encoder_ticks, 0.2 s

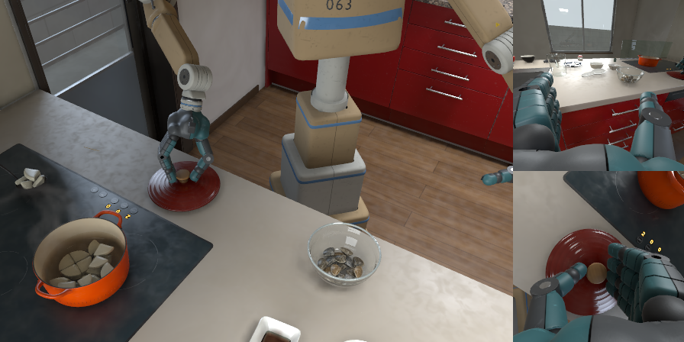R joints -42 58 124 -161 53 -55, 259 -527 60, 43 -26 -87, -12 -97 23, 38, tips 0 -37 180, 43 28 184, 14 28 184, -14 28 184, -43 28 184. L joints 40 29 13 118 -87 -27, 637 278 141, 45 -89 -7, -89 -45 5, 156, tips 0 97 180, 43 -93 183, 14 -93 183, -14 -93 183, -43 -93 183. Torso joints 666. Camera 1299 -544 971, -73 16 -67, 22 98 0
1569,2707,3462,211,2650,1423,38,0,-37,180,43,28,184,14,28,184,-14,28,184,-43,28,184,2499,2384,2201,3392,1060,1741,156,0,97,180,43,-93,183,14,-93,183,-14,-93,183,-43,-93,183,666

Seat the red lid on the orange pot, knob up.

1569,2707,3462,211,2650,1423,33,0,-38,180,43,19,184,14,19,184,-14,27,184,-43,19,184,2499,2384,2200,3392,1060,1740,156,0,97,180,43,-93,183,14,-93,183,-14,-93,183,-43,-93,183,666
